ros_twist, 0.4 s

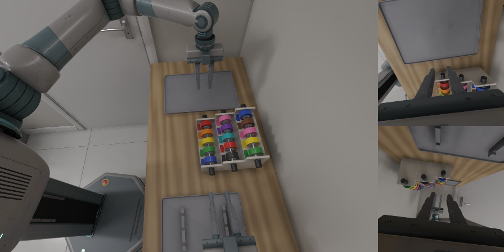R 637 92 960, -17 92 -34, -98 -18 0, 36. L 558 526 961, 3 -20 -98, 98 18 -1, 36. Base. Camera 575 7 1556, -8 47 -88, 99 11 -3

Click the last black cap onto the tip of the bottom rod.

right_twist: {linear: {x: 0.000, y: 0.000, z: 0.000}, angular: {x: 0.00, y: 0.00, z: 0.00}}
right_gripper: {position: 0.036}
left_twist: {linear: {x: 0.000, y: 0.001, z: 0.000}, angular: {x: 0.00, y: 0.00, z: 0.00}}
left_gripper: {position: 0.036}
cmd_vel: {linear: {x: 0.000, y: 0.000}, angular: {z: 0.000}}
